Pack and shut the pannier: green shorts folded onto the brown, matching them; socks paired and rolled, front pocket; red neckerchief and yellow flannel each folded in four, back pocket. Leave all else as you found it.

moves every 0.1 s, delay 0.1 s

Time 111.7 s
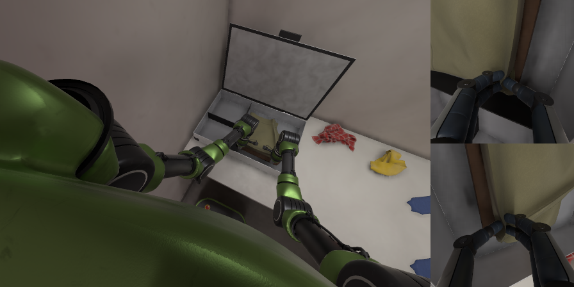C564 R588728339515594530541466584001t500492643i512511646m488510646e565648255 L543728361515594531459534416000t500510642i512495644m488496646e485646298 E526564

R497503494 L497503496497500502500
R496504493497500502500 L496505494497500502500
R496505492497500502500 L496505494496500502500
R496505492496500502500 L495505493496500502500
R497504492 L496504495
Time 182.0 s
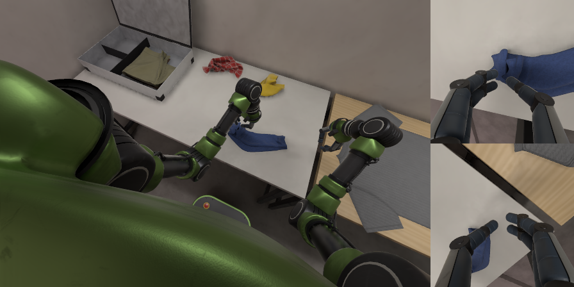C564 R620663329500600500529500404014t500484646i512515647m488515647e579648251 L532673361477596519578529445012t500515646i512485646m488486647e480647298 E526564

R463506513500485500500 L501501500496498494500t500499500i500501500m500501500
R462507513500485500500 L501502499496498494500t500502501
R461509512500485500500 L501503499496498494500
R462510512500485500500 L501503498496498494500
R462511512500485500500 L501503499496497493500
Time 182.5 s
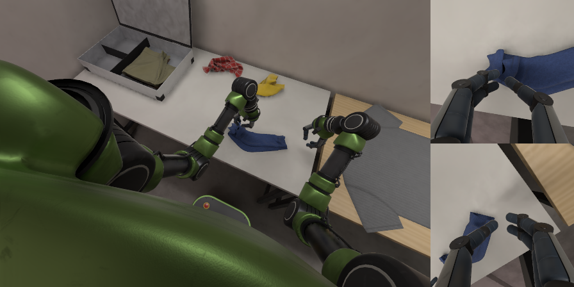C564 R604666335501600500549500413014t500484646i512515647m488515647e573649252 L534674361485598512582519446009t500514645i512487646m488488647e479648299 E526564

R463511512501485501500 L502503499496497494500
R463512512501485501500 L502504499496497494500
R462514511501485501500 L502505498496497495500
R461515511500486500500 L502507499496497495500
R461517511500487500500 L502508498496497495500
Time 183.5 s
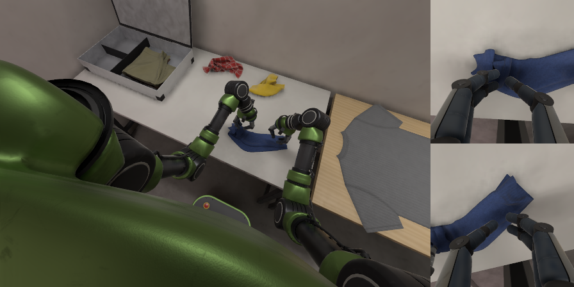C564 R575681344501600500579499439014t500484646i512515647m488515647e566649253 L536681360499600501588502452010t500514646i512487646m488487647e476649298 E526564

R491523500 L502514499
R495518499 L501512499
R498511499500499500500 L501508499
hold
hold
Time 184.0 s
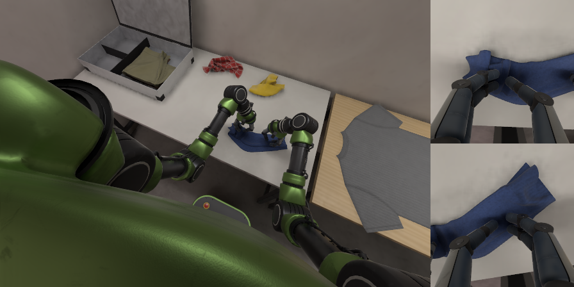C564 R571688344500600500581500442014t500484646i512515647m488515647e565650252 L537686360500600500589501454010t500514646i512487646m488487647e475649297 E526564

hold
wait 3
R501499500
hold
hold
hold
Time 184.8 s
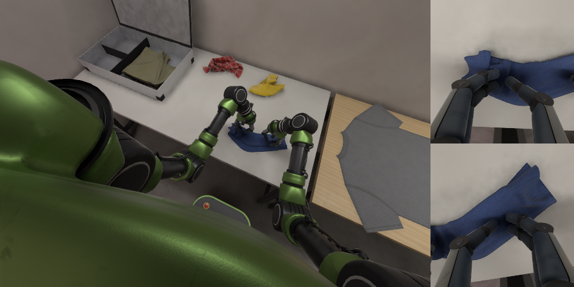C564 R572689345500600500582500442014t500484646i512515647m488515647e565650252 L537686360500600501589501454010t500514646i512487646m488487647e475649297 E526564

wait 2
R499501499
R499502499
R500503499
R500503499
R500503499
R500503499
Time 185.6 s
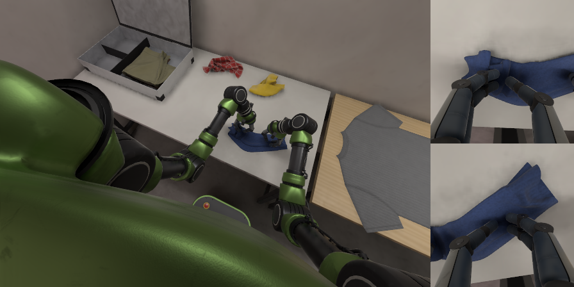C564 R572690345500600500582500442014t500484646i512515647m488515647e565650252 L537686360500600501589501454010t500514646i512487646m488487647e475649297 E526564

R500503499
R500503499
R499503499
R499503499
Ri500501500
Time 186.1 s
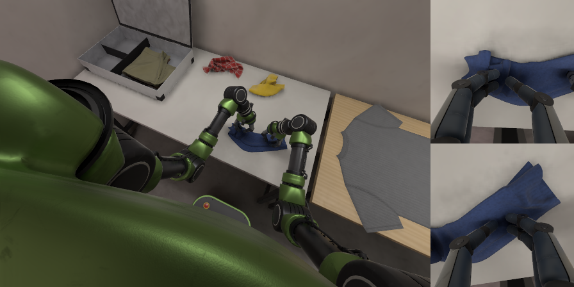C564 R572691345500600500582500442014t500484646i512515647m488515646e565650252 L537686360500600501589501454010t500514646i512487646m488487647e475649297 E526564

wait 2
R500503499t500499500 L500500499
L500502499
R500502499 L500504499
L499506500499500499500
L499506500
L499506500
R500501499 L500505499
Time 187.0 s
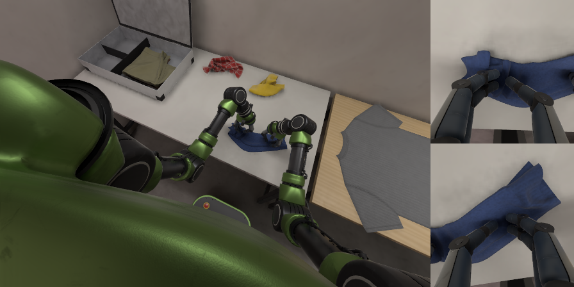C564 R572691345500600500582500442014t500484645i512515646m488515646e565650252 L537688360500600500589499454010t500514646i512487646m488487647e475649297 E526564

L500504499
hold
Rt500499501
Rm500501501 Lm500499500
hold
Ri500501500
hold
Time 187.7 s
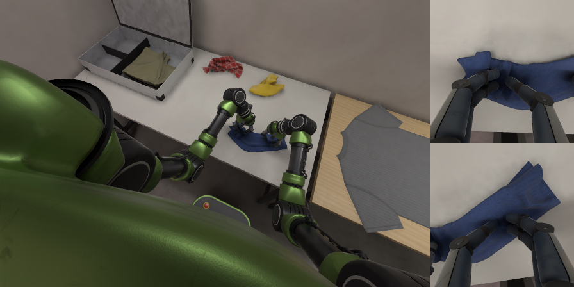C564 R572691345500600500582500442014t500484646i512515646m488515647e565650252 L537689360500600500589499454010t500514646i512487646m488487646e475649297 E526564

L499500500
L497500501
Ri500501501 L494500503
L490500505
Rm500501500 L488500507
L487501508i500500501m500499501
L486501509
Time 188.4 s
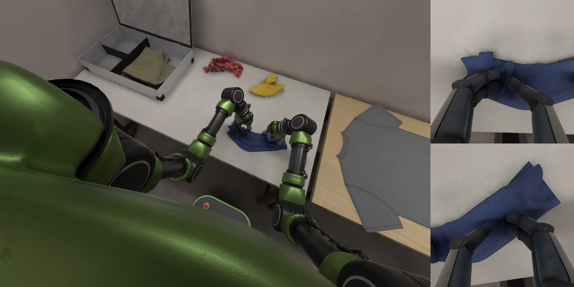C564 R572691345500600500582500442014t500484646i512515647m488515647e565650252 L534689362501600500589499454010t500514646i512487646m488487646e474649297 E526564

L486501510
L486501510501500501500
L486501510
Rt500498500 L486501509i500499500
L486501509500499500500
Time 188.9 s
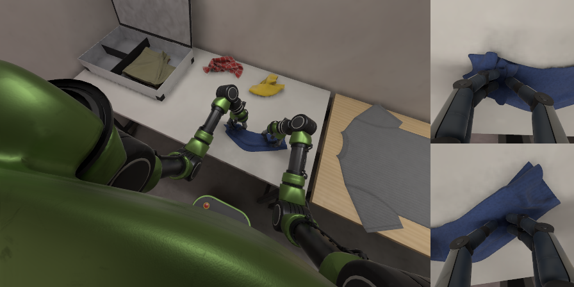C564 R572691345500600500582500442014t500484646i512515647m488515647e565650252 L528690366500600500589500454010t500514646i512487647m488487647e473649299 E526564

L485501509
Rt500499500 L486501510t500499500
L486500510
L486500510
L486500509m500499500
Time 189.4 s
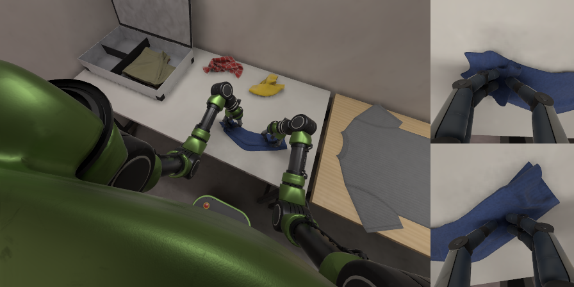C564 R572691345500600500582500442015t500483645i512515647m488515646e565650252 L522690370500600500589500454010t500514646i512487647m488487647e471649300 E526564

L485501510500499500500
Rt500500501m500502501 L486501510m500500499
L486500510
L486500509500499501500t500499499
Ri500502500 L486500509
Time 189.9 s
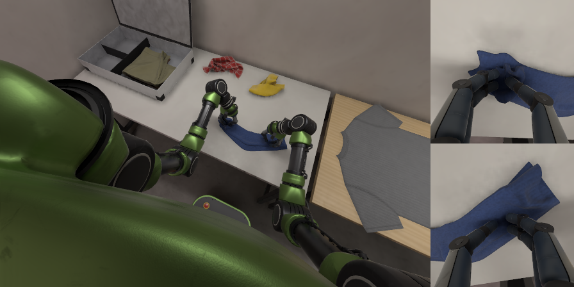C564 R572691345500600500582500442014t500484646i512515647m488515647e565650252 L517691374501600500589499455010t500514646i512487647m488487646e470648302 E526564

L486500509
L486500510501499500500m500500501
R500502498 L487500509
L487500508
Rt500499500i500501501 L489499507t500501501
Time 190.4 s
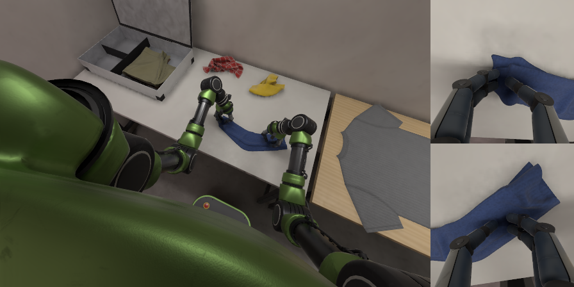C564 R572691345500600500582500442015t500484646i512516646m488515647e565650252 L512691378500600500590500456009t500513645i512487647m488487647e469648304 E526564

L492499505
L495499504
Ri500501501
Rm500501501
Rm500501500 Lt500498499
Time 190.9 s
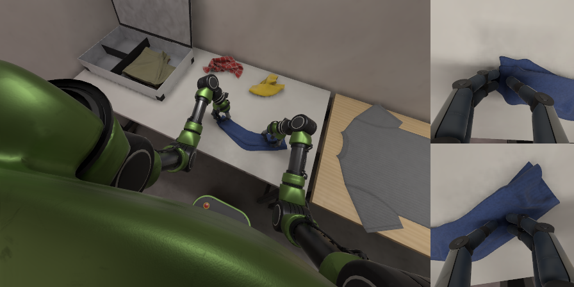C564 R572691345500600500582500442015t500484646i512515647m488515647e565650252 L508691380500600500590500456011t500515646i512487647m488487647e468647305 E526564

hold
Ri500501500 L500500499
hold
Rt500500499
L500500499
hold
Rm500501500
R500502499t500503499i500497499m500498499 L500500499
Rt500506498i500495498m500495498
Rt500509497i500493498m500493498
Lt500499500
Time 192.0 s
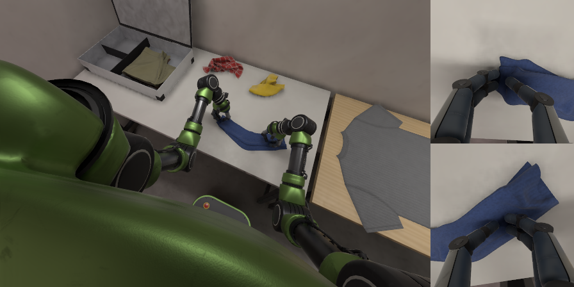C564 R572691345500600500582500442008t500487643i512512645m488512645e565650252 L508691380500600500590500456010t500514645i512487647m488487647e468647305 E526564

Rt500504499
R499501499t500500501i500500501m500500501 Lt500499500
R499501499t500497502m500502501
Ri500502501
R500502499t500497501i500502501m500502501 L500500499
Rt500497502m500502502 Lt500502500i500498499m500498499
R500498499t500496502i500503502m500503502 L500498499t500505500i500496499m500496499
R500492499 L500496499500501500500m500496500
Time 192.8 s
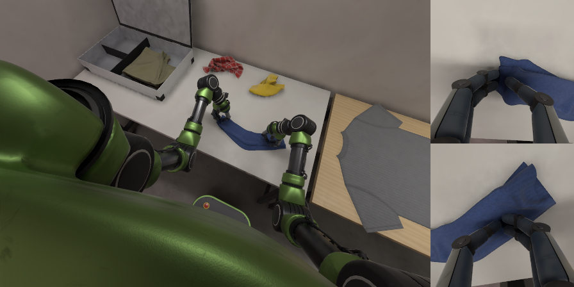C564 R572692345500600500582500442002t500490644i512508645m488509645e565650252 L508691380500600500590500456011t500514645i512486647m488486646e468647305 E526564

R500484499t500497501i500502501 L500494499499503500500t500505500i500498500
R500477499500501500500m500501501 L500492499499505500500
R502473498501501500500 L500493499500506500500t500501500
R504472496502500499500t500497500i500505500m500504500 L500495498500505500500t500499500
R511473494503500499500t500497501 L501497498500504500500
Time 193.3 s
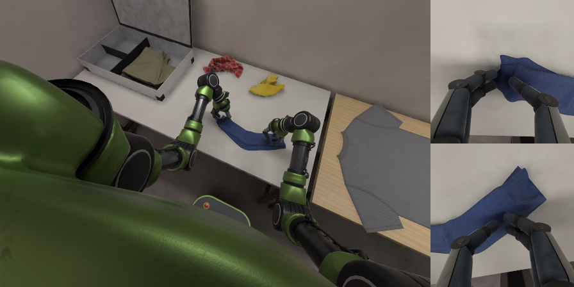C564 R572683344500600501581500442009t500486645i512511646m488512647e565650252 L508689379500600500587500451019t500519645i512483646m488483647e468647306 E526564

R518475491503500498500 L501497498500504500500
R525478488504500498500 L502498498500504500500
R529479486504500498500 L502498498500504500500
R531481485504500498500 L502499498500503500500
R531481486504500498500 L502499498500503500500
